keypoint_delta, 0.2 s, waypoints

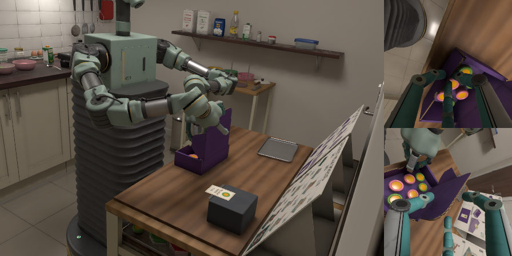R 130 419 1138, 44 52 73, 88 -41 -24, 63, tips 0 -39 147, 34 20 147, -34 19 147. L 69 570 1292, 14 98 -10, 90 -9 43, 13, tips 0 14 147, 12 -7 146, -14 -8 147. Base. Camera 1454, 3 37 93, 100 -8 0

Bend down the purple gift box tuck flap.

R514515519498506497503494501t500500500i500500500m500500500 L500500500493501497508499504t500495500i496502500m504502500 B500500500
